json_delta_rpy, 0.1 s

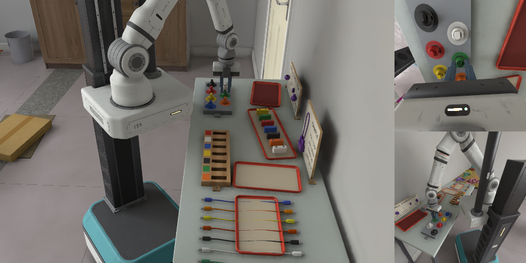R 48 442 50, 0 0 -100, 61 80 0, 20. Base. Camera 1222 -523 846, -68 47 -56, 57 82 0

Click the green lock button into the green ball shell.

{"arm": {"position": {"x": 0.0, "y": 0.1, "z": 8.0}, "grip": 0.55}}
